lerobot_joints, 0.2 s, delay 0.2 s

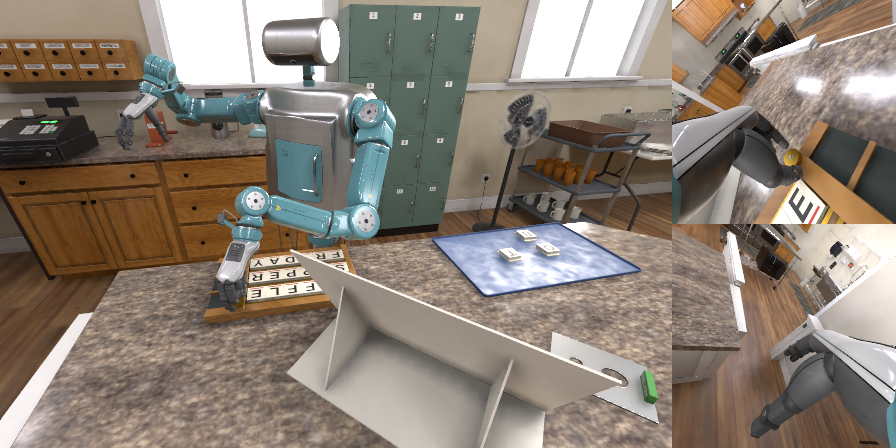R joints 68 72 -29 125 76 -97 42, 421 -342 314, 0 0 -100, 100 0 0, 96, tips 15 -12 123, 21 106 124, 4 106 125. L joints 40 15 -33 95 2 -95 53, 557 182 57, 0 -1 -100, -91 -41 0, 19, tips 15 -23 124, 15 -71 126, 6 -43 74. Torso joints 369. Base. Camera 864 675 542, -72 -51 -48, -57 82 -1
{"right_j1.pos": 67.6, "right_j2.pos": 72.5, "right_j3.pos": -29.4, "right_j4.pos": 125.1, "right_j5.pos": 75.6, "right_j6.pos": -97.0, "right_j7.pos": 42.4, "right_grip.pos": 100, "right_thumb_x.pos": 15.0, "right_thumb_y.pos": -12.0, "right_thumb_z.pos": 123.1, "right_index_x.pos": 21.2, "right_index_y.pos": 105.6, "right_index_z.pos": 124.3, "right_middle_x.pos": 4.1, "right_middle_y.pos": 106.3, "right_middle_z.pos": 125.3, "left_j1.pos": 40.1, "left_j2.pos": 15.0, "left_j3.pos": -33.4, "left_j4.pos": 95.4, "left_j5.pos": 1.5, "left_j6.pos": -95.3, "left_j7.pos": 53.2, "left_grip.pos": 20, "left_thumb_x.pos": 15.5, "left_thumb_y.pos": -23.0, "left_thumb_z.pos": 124.4, "left_index_x.pos": 15.1, "left_index_y.pos": -70.7, "left_index_z.pos": 125.5, "left_middle_x.pos": 6.2, "left_middle_y.pos": -43.0, "left_middle_z.pos": 74.1, "t1.pos": 368.5, "forward.pos": 0.0, "left.pos": 0.0, "turn_left.pos": 0.0}

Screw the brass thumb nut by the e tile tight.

{"right_j1.pos": 67.6, "right_j2.pos": 72.5, "right_j3.pos": -29.4, "right_j4.pos": 125.1, "right_j5.pos": 75.7, "right_j6.pos": -96.9, "right_j7.pos": 42.4, "right_grip.pos": 100, "right_thumb_x.pos": 15.0, "right_thumb_y.pos": -12.0, "right_thumb_z.pos": 123.1, "right_index_x.pos": 21.2, "right_index_y.pos": 105.6, "right_index_z.pos": 124.3, "right_middle_x.pos": 4.0, "right_middle_y.pos": 106.3, "right_middle_z.pos": 125.3, "left_j1.pos": 42.2, "left_j2.pos": 7.9, "left_j3.pos": -33.3, "left_j4.pos": 88.5, "left_j5.pos": -9.5, "left_j6.pos": -104.4, "left_j7.pos": 67.2, "left_grip.pos": 19, "left_thumb_x.pos": 15.4, "left_thumb_y.pos": -23.1, "left_thumb_z.pos": 124.4, "left_index_x.pos": 15.0, "left_index_y.pos": -70.3, "left_index_z.pos": 125.5, "left_middle_x.pos": 6.1, "left_middle_y.pos": -43.1, "left_middle_z.pos": 74.4, "t1.pos": 368.5, "forward.pos": -0.1, "left.pos": 0.1, "turn_left.pos": 0.0}
